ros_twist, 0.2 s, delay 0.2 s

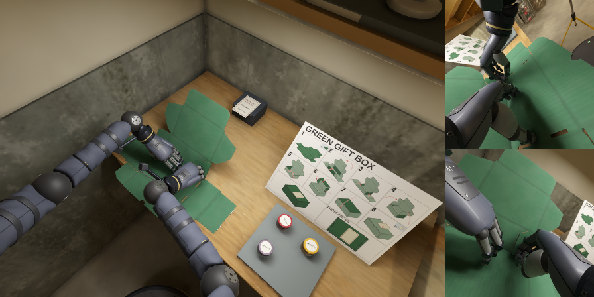R 607 56 880, 32 3 -95, 88 -37 29, 0, tips 17 49 118, 20 59 123, 4 61 123, -13 64 122, -28 66 110. L 617 175 866, 9 -3 -100, 16 99 -1, 89, tips 15 5 124, 21 -98 125, 4 -99 125, -12 -99 122, -28 -99 105. Base. Camera 242 -206 1714, 53 20 -83, 40 -92 3

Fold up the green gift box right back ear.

right_twist: {linear: {x: -0.056, y: -0.057, z: 0.068}, angular: {x: 0.10, y: 0.02, z: 0.10}}
right_gripper: {position: 0.022}
right_thumb: {thumb_x: 0.002, thumb_y: -0.010, thumb_z: 0.000}
right_index: {index_x: -0.001, index_y: 0.007, index_z: 0.000}
right_middle: {middle_x: 0.000, middle_y: 0.005, middle_z: 0.002}
right_ring: {ring_x: 0.000, ring_y: 0.013, ring_z: 0.000}
right_little: {little_x: 0.000, little_y: 0.013, little_z: 0.000}
left_twist: {linear: {x: 0.000, y: 0.000, z: 0.000}, angular: {x: 0.00, y: 0.00, z: 0.00}}
left_gripper: {position: 0.074}
left_thumb: {thumb_x: 0.000, thumb_y: 0.000, thumb_z: 0.000}
left_index: {index_x: 0.000, index_y: 0.000, index_z: 0.000}
left_middle: {middle_x: 0.000, middle_y: 0.000, middle_z: 0.000}
left_ring: {ring_x: 0.000, ring_y: 0.000, ring_z: 0.000}
left_little: {little_x: 0.000, little_y: 0.000, little_z: 0.000}
cmd_vel: {linear: {x: 0.000, y: 0.000}, angular: {z: 0.00}}
